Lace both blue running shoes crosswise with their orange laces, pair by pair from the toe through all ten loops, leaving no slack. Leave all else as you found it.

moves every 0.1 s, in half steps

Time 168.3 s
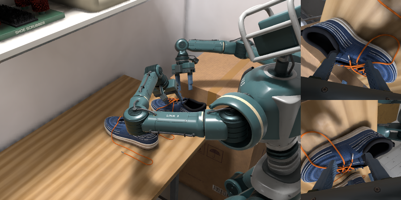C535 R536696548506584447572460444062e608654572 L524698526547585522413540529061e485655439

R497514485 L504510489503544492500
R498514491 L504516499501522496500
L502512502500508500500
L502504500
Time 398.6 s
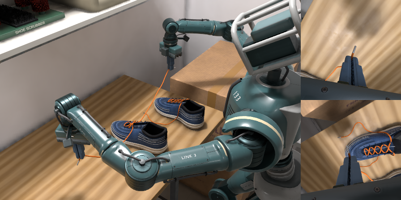C535 R520675565500600500562500421002e592631574 L435680423501600501402500519003e491645375

R541518565 L457482455
R532500549 L472486462
R516494525 L486492479
hold
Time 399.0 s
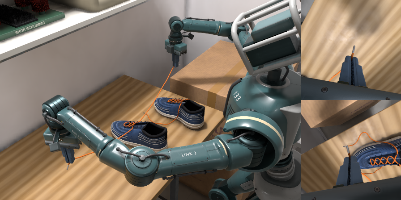C535 R526676574500600500562500421002e599634576 L429677416500600501402500520003e490642377

hold
R500500500
hold
hold
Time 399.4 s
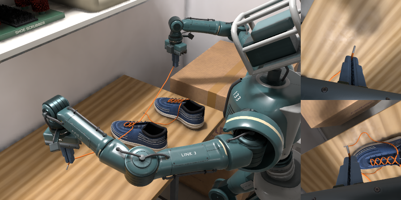C535 R526676574500600500562500421002e599634576 L429677417500600500402500520003e490642377

hold
R502498502 L498500498
R503498505 L497498495
R504498509 L495496493
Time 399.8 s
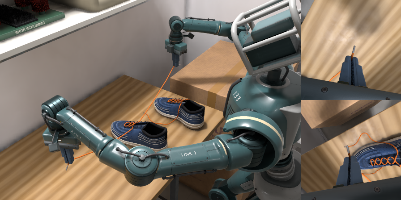C535 R526675574500600500562500421002e600634576 L429677416500600500402500520003e490642377

R504496509 L496496491
R504496509 L496496491
R506496509 L494496491
R506498509 L494496491
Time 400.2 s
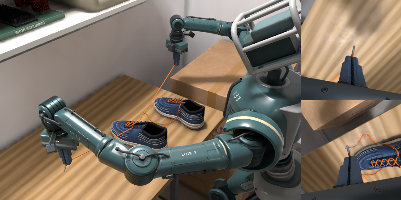C535 R527675576500600500562500421002e601634576 L428676414500600500402500520003e490642377

R506498509 L496496491
R500500500 L500500500
hold
hold
